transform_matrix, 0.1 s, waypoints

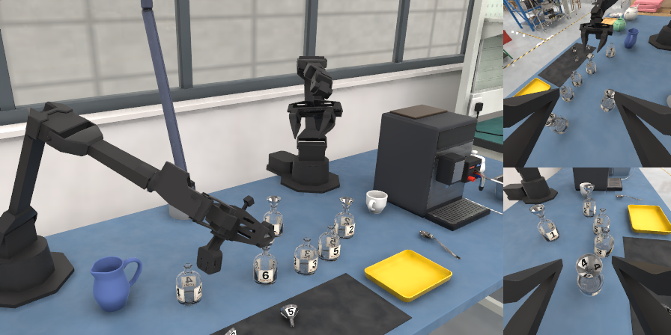R 406 -45 130, -10 80 -59, 99 13 1, 60. L 263 236 265, 44 -69 -58, -89 -43 -15, 66. Camera 1073 -605 631, -73 58 -37, 62 78 1
right matrix: -0.082 0.991 -0.102 0.406 0.586 0.131 0.799 -0.045 0.806 0.006 -0.592 0.130; gripper: 0.060
left matrix: 0.148 -0.888 0.435 0.263 -0.581 -0.434 -0.688 0.236 0.800 -0.151 -0.581 0.265; gripper: 0.066

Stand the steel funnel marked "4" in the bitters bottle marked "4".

right matrix: -0.079 0.992 -0.095 0.407 0.587 0.124 0.800 -0.045 0.806 0.007 -0.592 0.128; gripper: 0.054
left matrix: 0.150 -0.888 0.434 0.263 -0.581 -0.435 -0.688 0.236 0.800 -0.149 -0.581 0.266
